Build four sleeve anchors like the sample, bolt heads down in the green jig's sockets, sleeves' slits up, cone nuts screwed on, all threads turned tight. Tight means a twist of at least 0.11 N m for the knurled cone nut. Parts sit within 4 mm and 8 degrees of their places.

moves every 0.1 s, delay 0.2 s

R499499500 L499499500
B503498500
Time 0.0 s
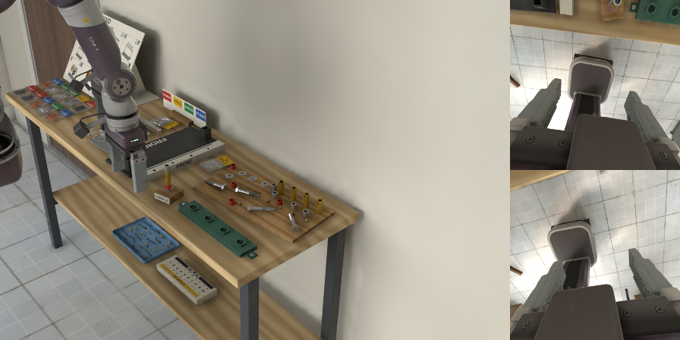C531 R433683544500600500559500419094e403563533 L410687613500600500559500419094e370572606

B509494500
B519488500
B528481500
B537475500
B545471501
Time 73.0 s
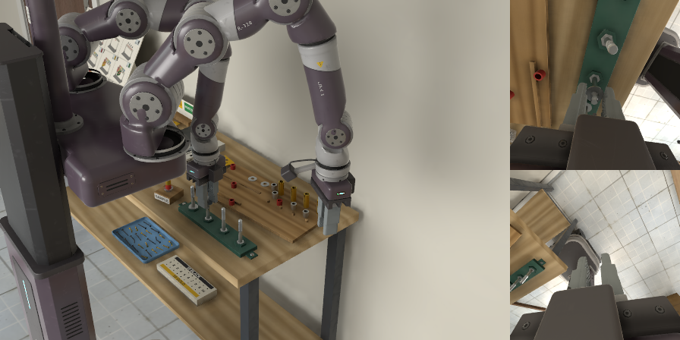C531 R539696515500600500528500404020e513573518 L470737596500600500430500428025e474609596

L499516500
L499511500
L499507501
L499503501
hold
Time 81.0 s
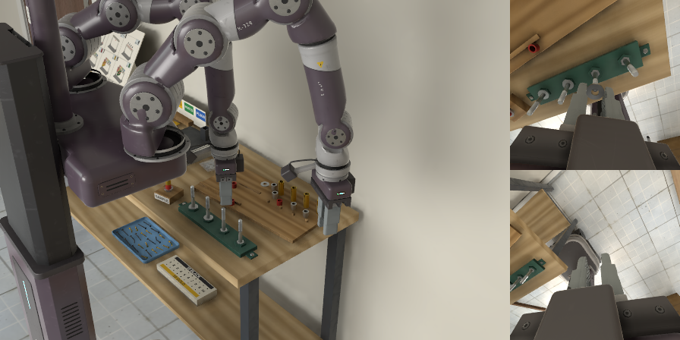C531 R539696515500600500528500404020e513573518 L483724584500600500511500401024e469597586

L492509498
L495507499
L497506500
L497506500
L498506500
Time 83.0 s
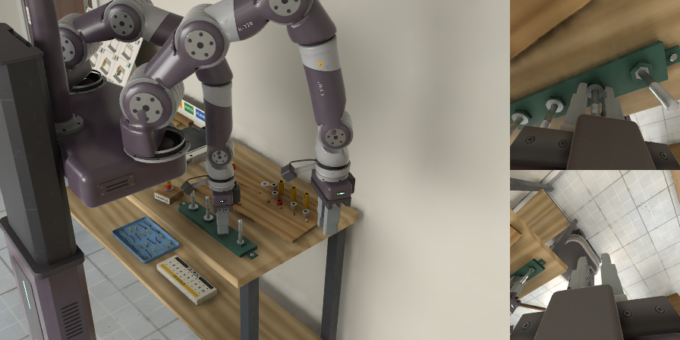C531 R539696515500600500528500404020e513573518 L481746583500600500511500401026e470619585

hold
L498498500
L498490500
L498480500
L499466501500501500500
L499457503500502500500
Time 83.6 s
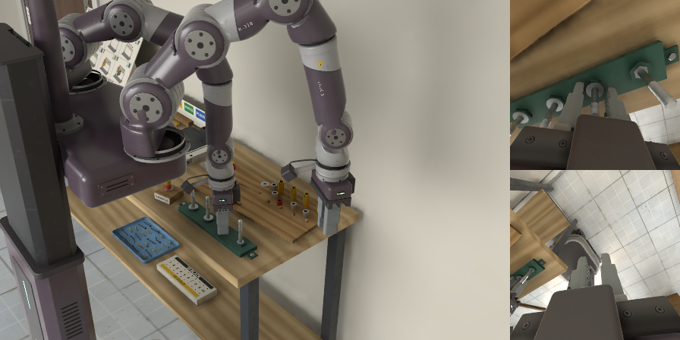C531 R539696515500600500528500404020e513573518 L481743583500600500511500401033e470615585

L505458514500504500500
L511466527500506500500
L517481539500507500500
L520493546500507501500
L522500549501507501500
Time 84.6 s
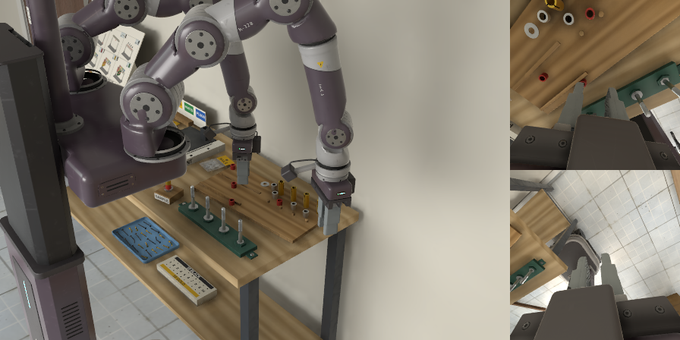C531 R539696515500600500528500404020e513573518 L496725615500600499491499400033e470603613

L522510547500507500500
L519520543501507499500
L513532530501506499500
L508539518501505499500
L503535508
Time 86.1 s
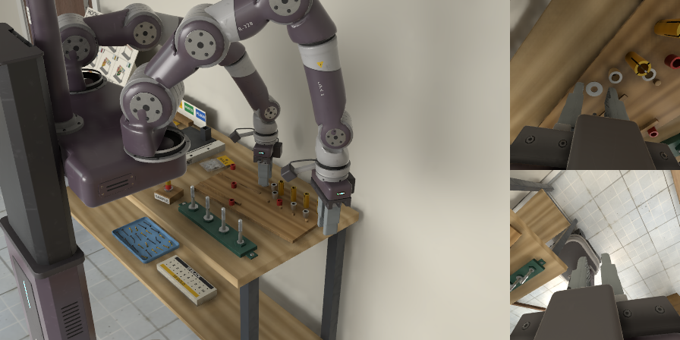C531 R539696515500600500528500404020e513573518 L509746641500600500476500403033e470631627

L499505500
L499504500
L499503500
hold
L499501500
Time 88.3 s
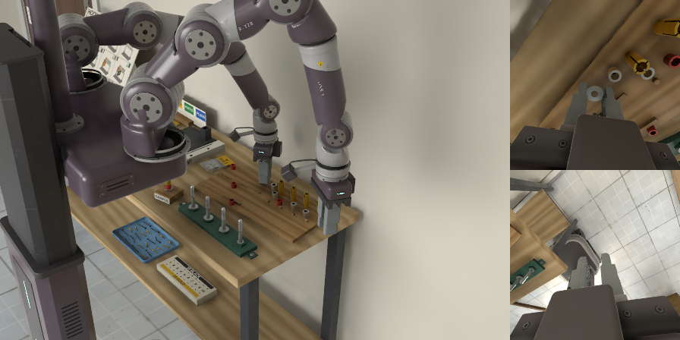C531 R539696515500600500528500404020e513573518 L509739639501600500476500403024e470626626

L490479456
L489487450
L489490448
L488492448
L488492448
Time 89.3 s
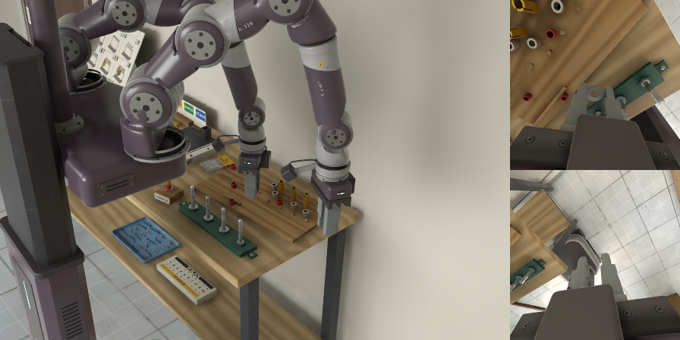C531 R539696515500600500528500404020e513573518 L498726589500600500476500403024e471604593

L489494454
L491497464
L494499476
L497500489
hold
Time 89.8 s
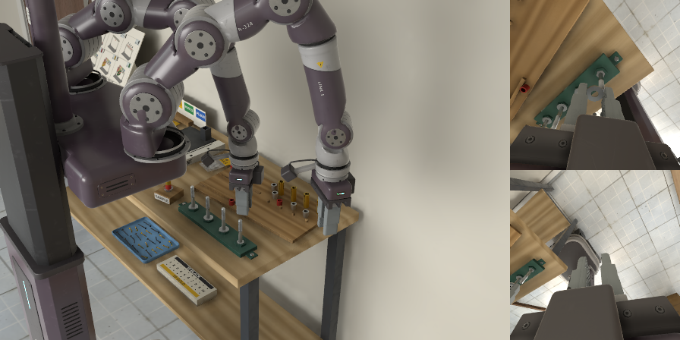C531 R539696515500600500528500404020e513573518 L494724570500600500476500403024e467602579

L499500500
hold
L498500500
L495503500
L493506501
L494508501
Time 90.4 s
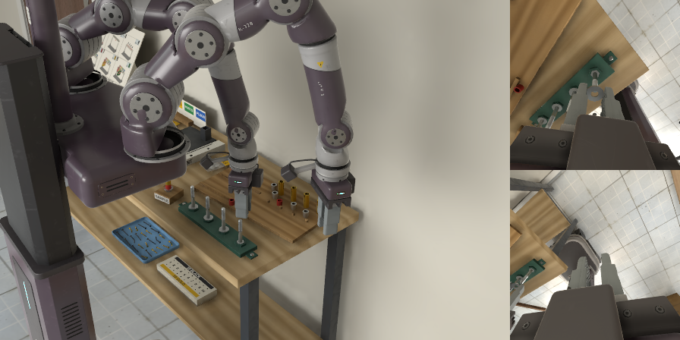C531 R539696515500600500528500404020e513573518 L494725570500600500476500403024e467603578

L496507500
L497506500
L498506500
L499506500
L499507500
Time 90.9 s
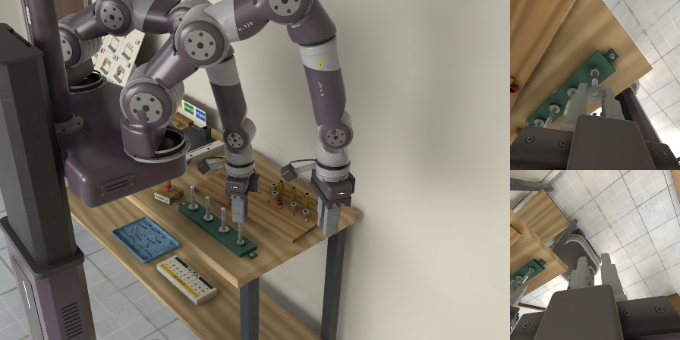C531 R539696515500600500528500404020e513573518 L492729570500600500476500403024e468606578

L499512500
L498518500
L499523500
L499525500
L499522500
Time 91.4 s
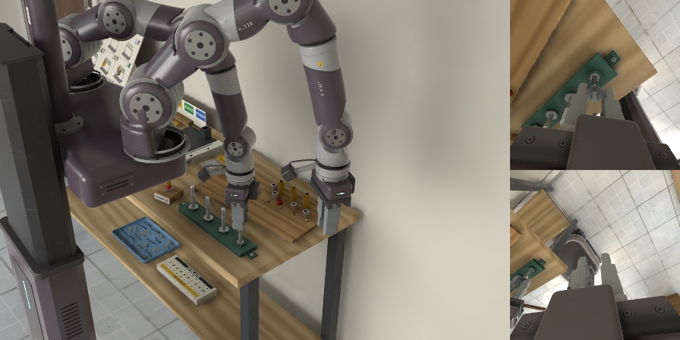C531 R539696515500600500528500404020e513573518 L492737570499600500476500403024e469613577

L499517500
L499511500
L499507500
hold
hold
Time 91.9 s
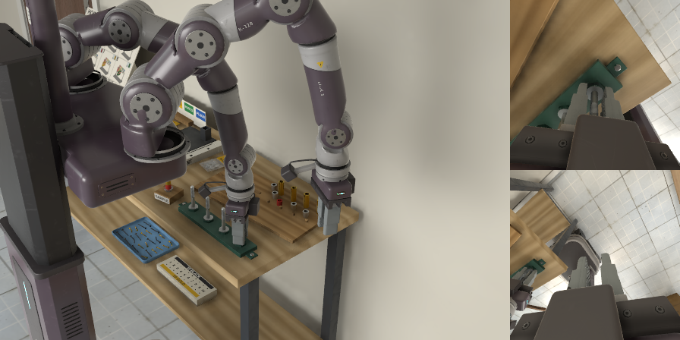C531 R539696515500600500528500404020e513573518 L492746570500600500476500403024e470622577

hold
L499499501500500500510
hold
hold
hold
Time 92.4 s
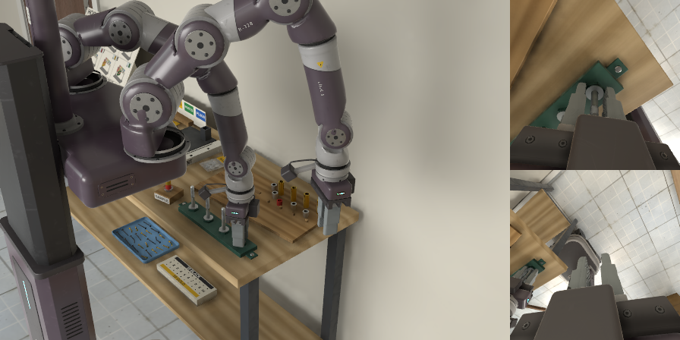C531 R539696515500600500528500404020e513573518 L492746570500600500476500403034e470622577

hold
L499493500
L498482500
L498468500501498500500
L499454501501494500500
L497454512500489500500
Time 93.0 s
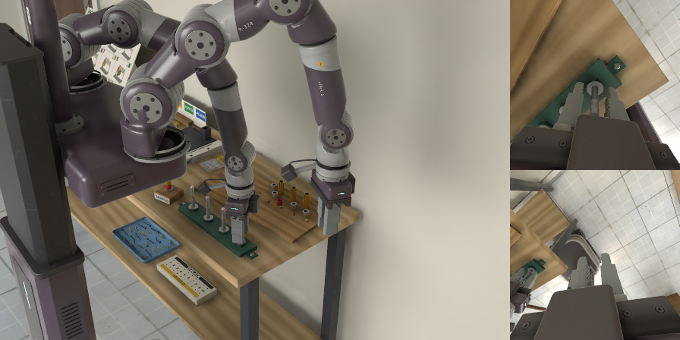C531 R539696515500600500528500404020e513573518 L492739570500600500477500403034e469615577

L495464529500484500500
L494479544500480500500
L495491551500479501500
L494498553500479501500
L494500554500480500500
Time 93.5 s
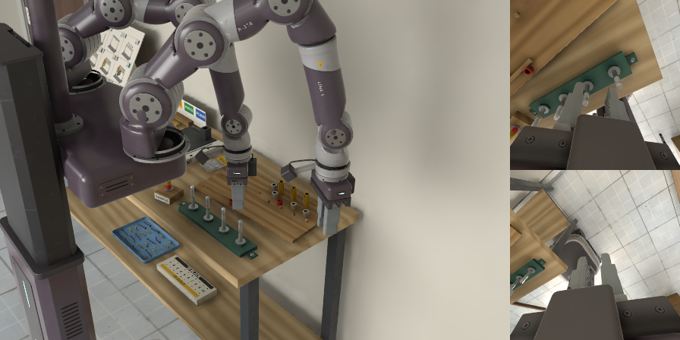C531 R539696515500600500528500404020e513573518 L491724588500600500509500400034e468600589

L493500554501480500500
L493500554501479500500
L493500554501479500500
L493500554501479500500
L494504553501480500500
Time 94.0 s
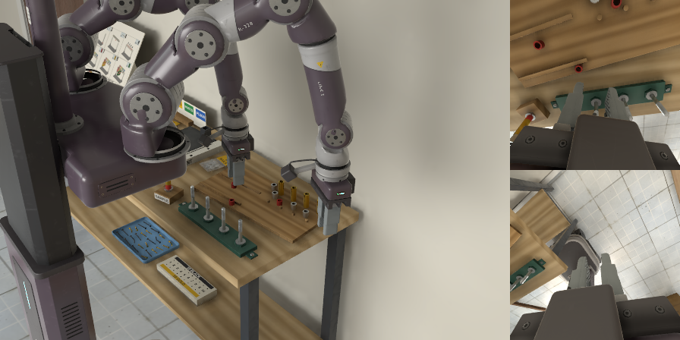C531 R539696515500600500528500404020e513573518 L489724613500600500540500409034e467599610

L494510551501480500500
L495523543501481500500
L496537530500484500500
L497540516500489500500
L498532507
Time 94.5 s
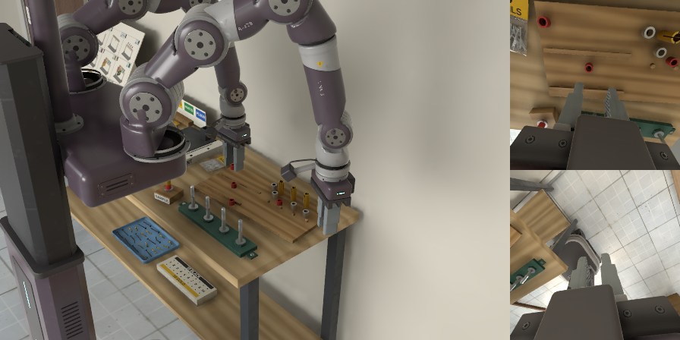C531 R539695515500600500528500404020e513573518 L487733636500600499568500427034e466609628

L499519502501498499500
L499508501
hold
hold
L499500500500500500493
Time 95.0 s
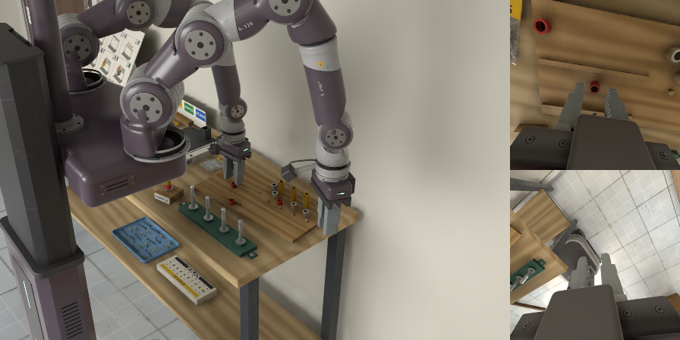C531 R539696515500600500528500404020e513573518 L486742638500600500572500430034e466618629

L499505500
L499510500
L498511500
L499508501
L498504501
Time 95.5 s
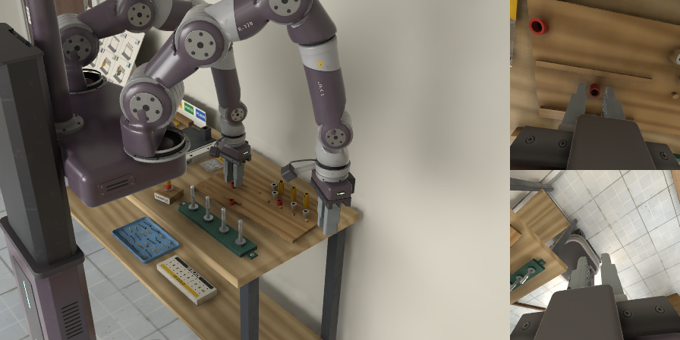C531 R539696515500600500528500404020e513573518 L486746638500600500572500430027e467621629

L499501500
hold
hold
L498499500500500500473
hold
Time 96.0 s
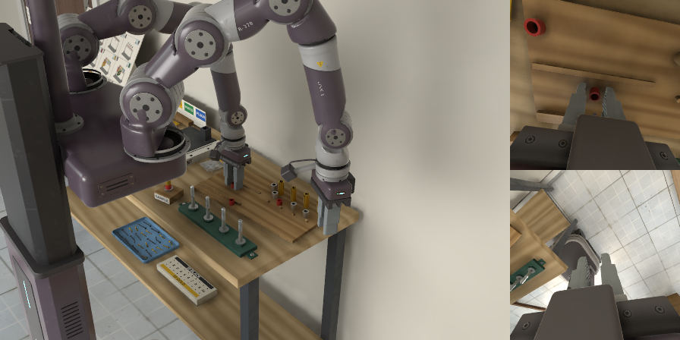C531 R539696515500600500528500404020e513573518 L486747638500600500572500430027e467623629

hold
hold
L499498500
L499491500
L498481500
L495469496
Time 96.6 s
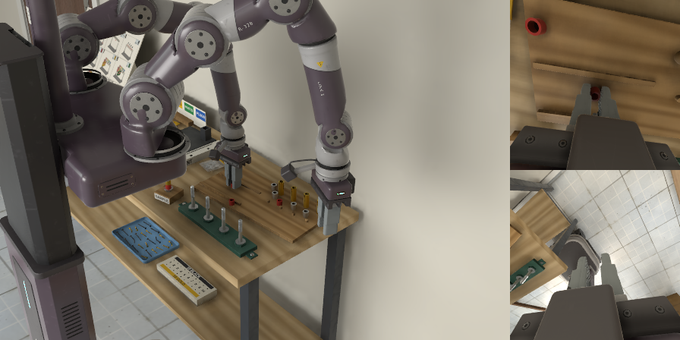C531 R539696515500600500528500404020e513573518 L486745638500600500572500430015e466621629

L489462490
L480465479
L471473470
L466480465
Re499500500 L464484463e502479479
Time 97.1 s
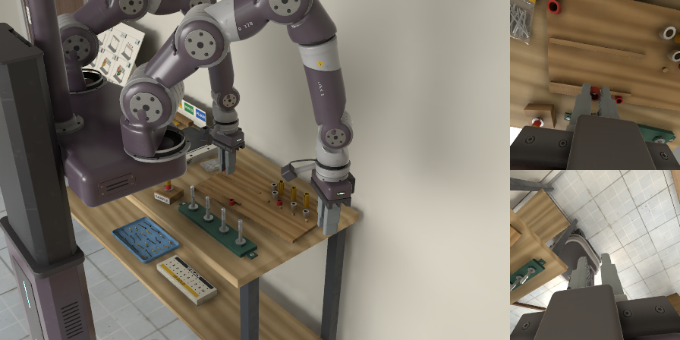C531 R539696515500600500528500404020e513573518 L479730630500600500572500430015e464604624

L465486464e502483476
Re499500500 L468488467e501488476
L474493474
L481498482
L490500491
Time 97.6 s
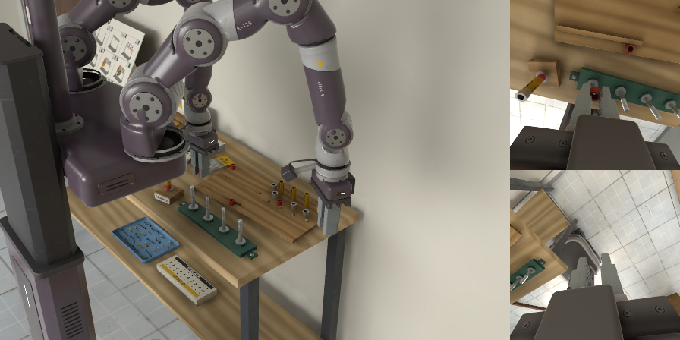C531 R539696515500600500528500404020e513574518 L463723613500600501572500430015e464595613

hold
hold
hold
L497503498
L495506496
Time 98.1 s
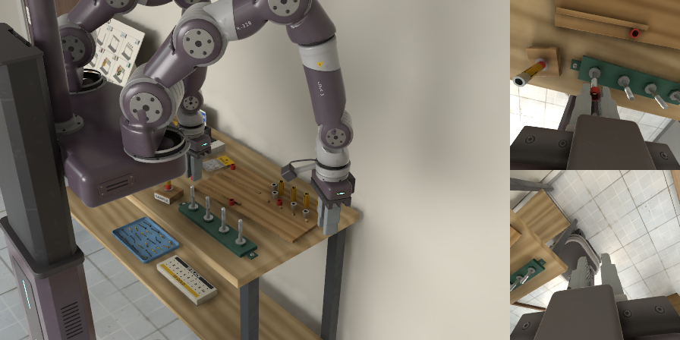C531 R539696515500600500528500404020e513573518 L461723611500600500572500430015e464596611

L495508496
L496507498
L498506499
L499505500
L499506500
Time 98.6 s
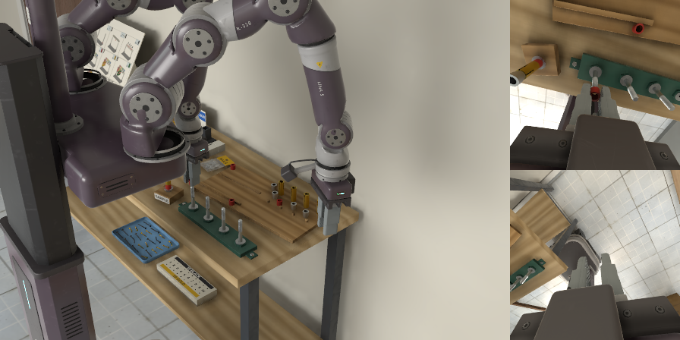C531 R539696515500600500528500404020e513573518 L459727609500600500572500430015e465600610

L499507500
L499511500
L499517500
L499523501
L499526501
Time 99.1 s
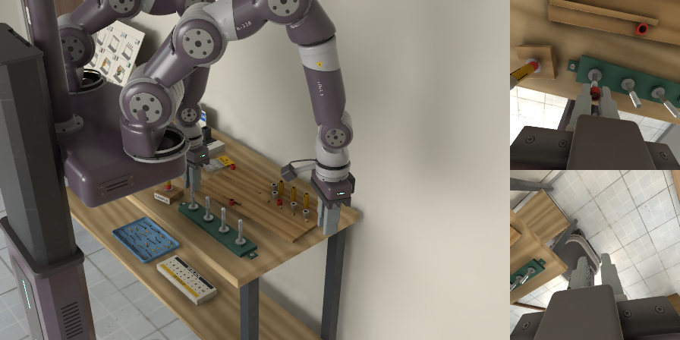C531 R539696515500600500528500404020e513573518 L459734609499600500572500430015e467605610

L498522500
L498516500
L499511500
L499507500
L499503500
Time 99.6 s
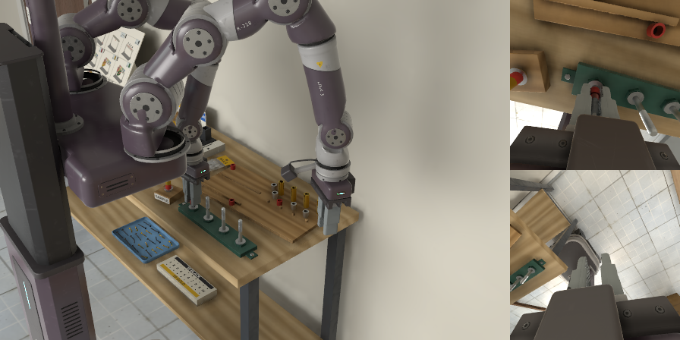C531 R539696515500600500528500404020e513573518 L459743609500600500572500430015e469616611

hold
hold
L499499500500500500512
hold
hold
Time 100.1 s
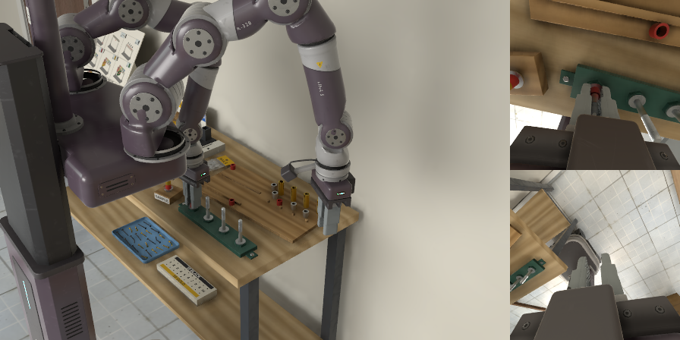C531 R539696515500600500528500404020e513573518 L459744609500600500572500430027e469617611

hold
L499498500
L499489501
L499478501
L499464500500501500500
L500454503500502500500
L506458517500503500500
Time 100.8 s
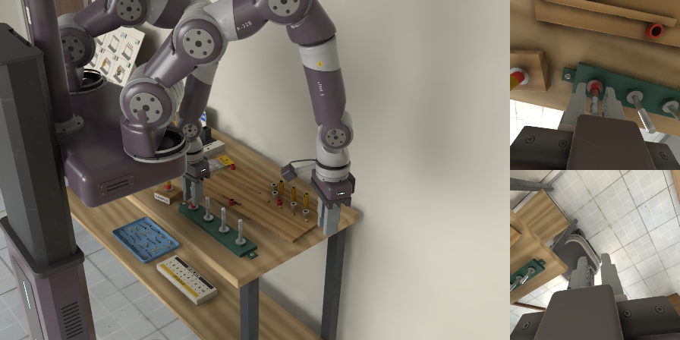C531 R539696515500600500528500404020e513573518 L460736609500600500571500430027e467609610

L514469534500503500500
L520484546500503500500
L522495551500504500500
L523501552500504500500
L523502552500504500500
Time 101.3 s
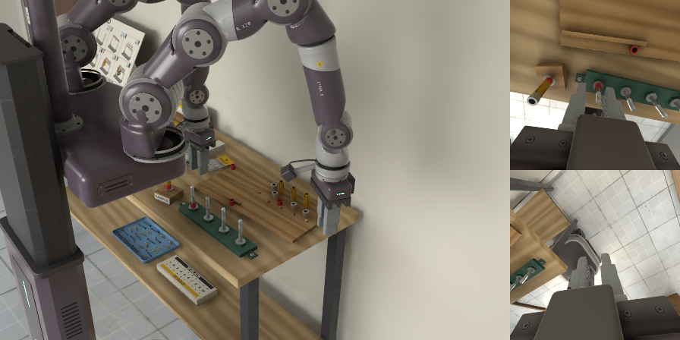C531 R539695515500600500528500404020e513574518 L466722624500600500568500427027e461595624

L523501553500504500500
L523502553500504500500
L522508552501504500500
L520516548501504500500
L515530536501504500500
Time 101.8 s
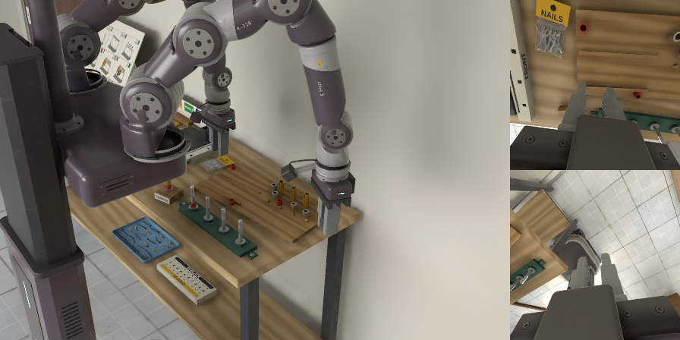C531 R539695515500600500528500404020e513573518 L480725653500600499562499422027e459602640

L509540523
L503538510501502499500
L501527504501501499500
L499514500
L499505500
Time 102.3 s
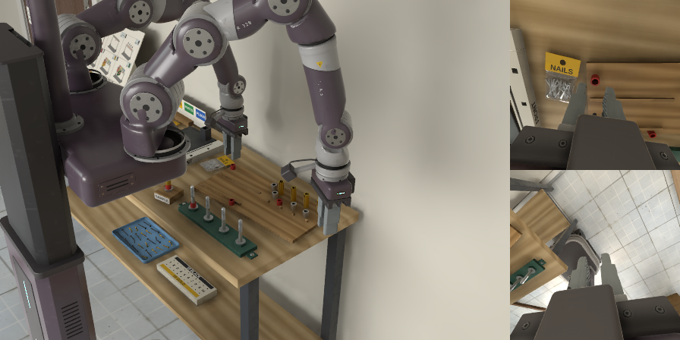C531 R539695515500600500528500404020e513573518 L485741664500600499558500419027e459621645

hold
hold
L499504500
L499507500
L499508500
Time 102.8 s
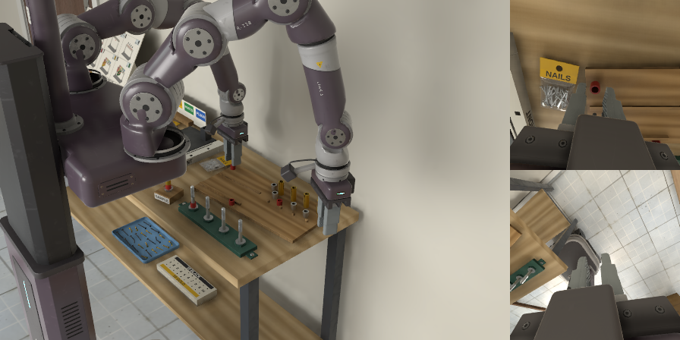C531 R539695515500600500528500404020e513573518 L485743664500600500559500419027e460623645

L499506500
hold
hold
hold
L498499500500500500473
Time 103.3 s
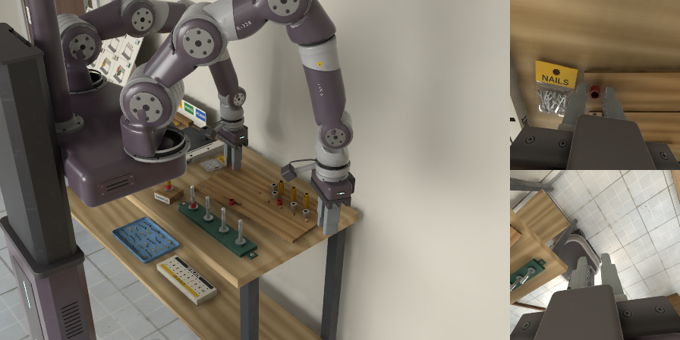C531 R539695515500600500528500404020e513573518 L485746664500600500559500419027e460626645

hold
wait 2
L499498499
L499489499
L499479498
L497467490
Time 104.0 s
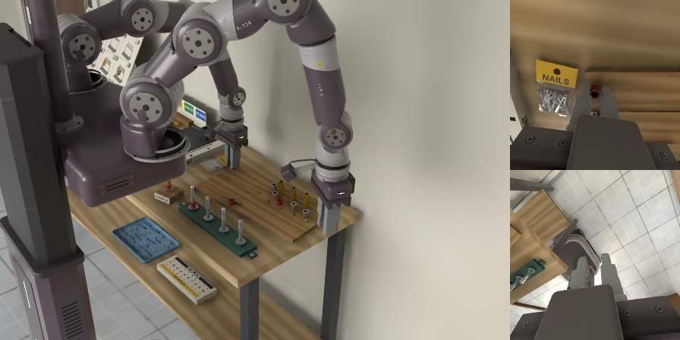C531 R539696515500600500528500404020e513573518 L485745664500600500559500419015e460624645

L495462479
L492469464
L490480452
L489487445
L488490444
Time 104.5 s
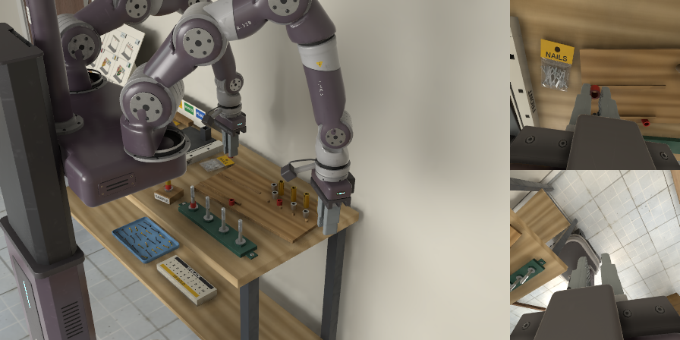C531 R539695515500600500528500404020e513573518 L483730653500600501559500419015e461606637

L488491444
L488491444
L488491444
L488492445
L488492446
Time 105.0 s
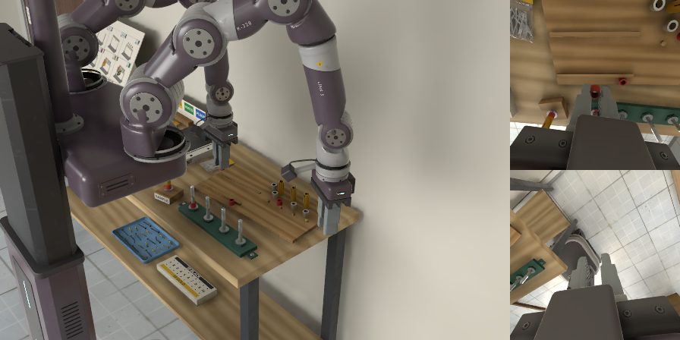C531 R539696515500600500528500404020e513573518 L477725624500600500559500419015e465598618

L489493449
L492496460500500500500
L496498473
Re500501500 L498499486e500500488
hold
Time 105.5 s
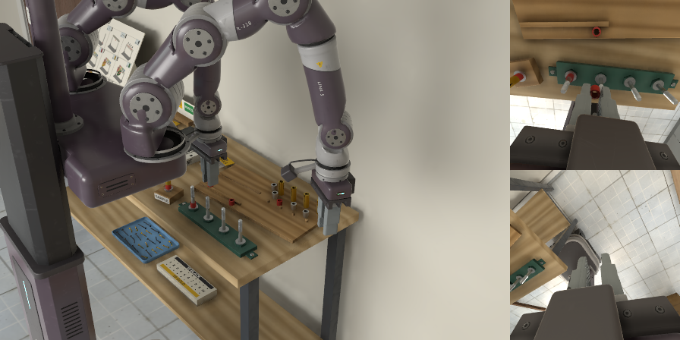C531 R539696515500600500528500404020e513573518 L472722599500600501559501419015e465595598

hold
hold
L497503498
L495507496499500501500
L495508497
